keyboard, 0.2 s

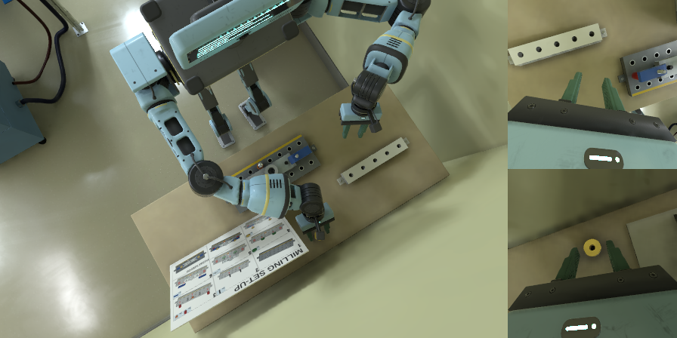R 201 1169 -62, 24 81 -53, -91 0 -42, 50. L 300 1066 258, 1 92 -40, -100 0 -3, 39. Base. Camera 1199, -2 99 13, 100 2 0

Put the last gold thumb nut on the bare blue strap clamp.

R> d2 f12 s5
